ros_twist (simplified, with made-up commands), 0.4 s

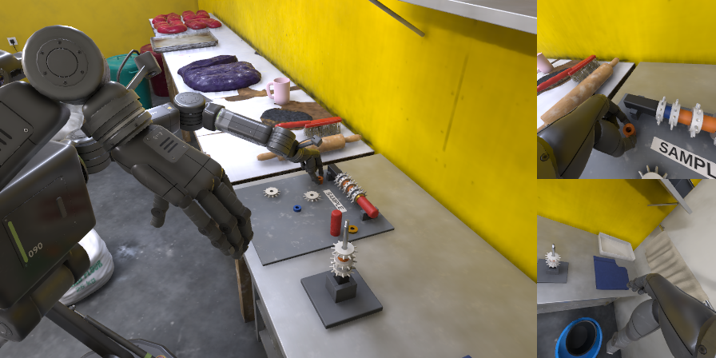R 551 -131 424, 0 0 -100, 100 0 0, 96, tips 15 -12 123, 21 106 124, 4 106 125, -13 107 122, -28 104 102. L 568 601 27, 37 -3 -93, -13 -99 -2, 10, tips 15 -29 124, 15 -63 126, 7 -44 73, -10 -40 64, -21 -39 58. Base. Camera 750 -445 731, -27 79 -55, 95 30 -4

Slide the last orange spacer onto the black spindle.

right_twist: {linear: {x: 0.000, y: 0.000, z: 0.000}, angular: {x: 0.00, y: 0.00, z: 0.00}}
right_gripper: {position: 0.096}
right_thumb: {thumb_x: 0.000, thumb_y: 0.000, thumb_z: 0.000}
right_index: {index_x: 0.000, index_y: 0.000, index_z: 0.000}
right_middle: {middle_x: 0.000, middle_y: 0.000, middle_z: 0.000}
right_ring: {ring_x: 0.000, ring_y: 0.000, ring_z: 0.000}
right_little: {little_x: 0.000, little_y: 0.000, little_z: 0.000}
left_twist: {linear: {x: 0.018, y: -0.056, z: 0.104}, angular: {x: 0.00, y: 0.00, z: -0.06}}
left_gripper: {position: 0.000}
left_thumb: {thumb_x: 0.000, thumb_y: -0.005, thumb_z: -0.001}
left_index: {index_x: 0.001, index_y: 0.003, index_z: -0.001}
left_middle: {middle_x: 0.000, middle_y: -0.001, middle_z: -0.007}
left_ring: {ring_x: 0.000, ring_y: 0.000, ring_z: -0.004}
left_little: {little_x: 0.001, little_y: 0.000, little_z: -0.004}
cmd_vel: {linear: {x: 0.000, y: 0.000}, angular: {z: 0.000}}
